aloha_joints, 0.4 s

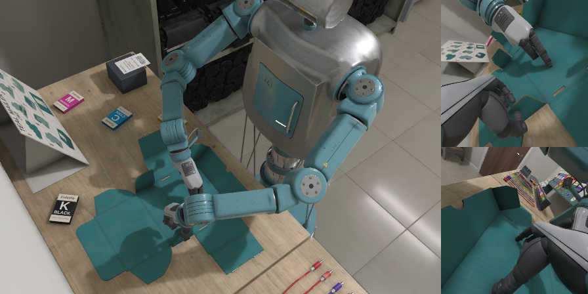R joints 62 15 -70 80 71 -58 -25, 481 37 14, 0 1 -100, 20 98 1, 68, tips 15 -11 121, 16 101 125, 6 43 74. L joints 68 18 -55 53 76 -72 -67, 608 133 42, 16 14 -98, -7 99 13, 12, tips 17 -26 106, 18 -63 108, 6 -43 74. Torso joints 348. Base. Camera 919 648 1169, -42 -48 -77, -79 61 5
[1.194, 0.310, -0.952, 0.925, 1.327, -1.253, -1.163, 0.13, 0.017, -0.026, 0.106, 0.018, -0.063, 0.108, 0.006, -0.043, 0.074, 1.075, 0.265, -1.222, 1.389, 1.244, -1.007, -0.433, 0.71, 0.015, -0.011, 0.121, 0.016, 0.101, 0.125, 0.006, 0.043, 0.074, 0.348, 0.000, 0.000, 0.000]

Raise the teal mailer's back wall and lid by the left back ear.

[1.245, 0.280, -0.999, 0.856, 1.266, -1.287, -1.158, 0.02, 0.018, -0.032, 0.106, 0.018, -0.055, 0.108, 0.006, -0.044, 0.074, 1.064, 0.261, -1.231, 1.362, 1.249, -1.003, -0.466, 0.56, 0.009, -0.007, 0.122, 0.018, 0.090, 0.128, 0.006, 0.043, 0.074, 0.347, 0.000, 0.000, 0.000]
